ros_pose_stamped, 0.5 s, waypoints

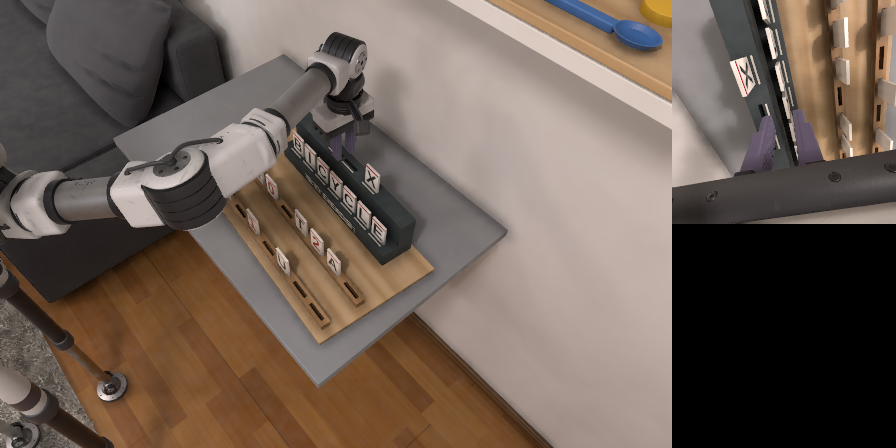R 841 -104 213, 0 -1 -100, -100 -4 0, 21. Base. Camera 422 -733 987, 32 50 -81, 84 -54 0
pose: {position: {x: 0.8406, y: -0.1040, z: 0.2130}, orientation: {x: 0.723, y: -0.691, z: 0.004, w: 0.001}}
gripper: {position: 0.0208}
base: {forward: 0.0000, left: 0.0000, turn_left: 0.000}

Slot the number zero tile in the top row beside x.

pose: {position: {x: 0.7238, y: 0.0129, z: 0.1124}, orientation: {x: 0.723, y: -0.691, z: 0.002, w: 0.001}}
base: {forward: 0.0001, left: -0.0001, turn_left: 0.000}
